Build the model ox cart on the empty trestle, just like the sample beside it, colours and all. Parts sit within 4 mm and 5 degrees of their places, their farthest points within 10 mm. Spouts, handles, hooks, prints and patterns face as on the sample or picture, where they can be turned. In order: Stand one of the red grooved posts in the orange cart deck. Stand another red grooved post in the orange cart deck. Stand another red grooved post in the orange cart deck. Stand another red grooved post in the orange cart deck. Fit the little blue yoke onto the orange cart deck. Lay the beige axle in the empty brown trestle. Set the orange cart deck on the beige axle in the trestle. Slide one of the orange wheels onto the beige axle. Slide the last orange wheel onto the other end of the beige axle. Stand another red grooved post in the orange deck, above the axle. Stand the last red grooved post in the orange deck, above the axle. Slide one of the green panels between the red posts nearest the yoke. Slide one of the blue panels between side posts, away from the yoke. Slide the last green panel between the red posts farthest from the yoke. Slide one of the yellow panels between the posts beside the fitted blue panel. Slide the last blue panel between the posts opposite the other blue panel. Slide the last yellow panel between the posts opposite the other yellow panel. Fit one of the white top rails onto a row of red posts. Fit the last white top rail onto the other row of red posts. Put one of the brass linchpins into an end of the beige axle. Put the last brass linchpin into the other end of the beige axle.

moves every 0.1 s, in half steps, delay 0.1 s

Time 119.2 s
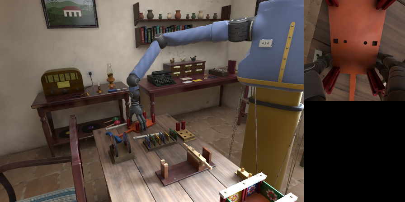C520 R463660555499600500572501430124t500426677i515572679m485572678e520507622

R503444500
R503420500
R504404499
R508392491500502500500e511472523
R513394482
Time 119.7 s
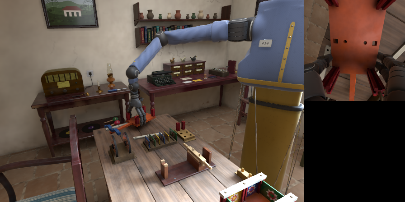C520 R464641555499600500571501430124t500426677i515572679m485572678e525501630

R525408460501504499500
R539424440501506499500
R551450423501506499500
R556474415501506499500
R562488409500508500500
